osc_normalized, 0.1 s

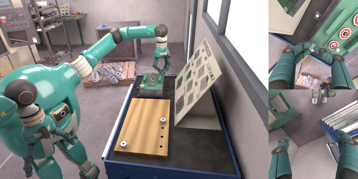R 367 -150 1073, 0 0 -100, 0 100 0, 126, tips 0 -75 146, 12 74 147, -12 74 147. L 351 590 1043, 0 0 -100, -53 -85 0, 6, tips 0 10 142, 12 -13 146, -12 -14 146. Base. Camera 842 -281 1534, -54 66 -52, 80 59 -8

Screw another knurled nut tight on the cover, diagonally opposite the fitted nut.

[0.000, 0.000, 0.000, 0.000, 0.000, 0.000, -1.00, 0.000, 0.000, 0.000, 0.000, 0.000, 0.000, 0.000, 0.000, 0.000, 0.000, 0.000, 0.000, 0.000, -0.002, -0.018, 0.99, 0.000, 0.000, 0.000, 0.000, 0.000, 0.000, 0.000, 0.000, 0.000, 0.000, 0.000, 0.000]
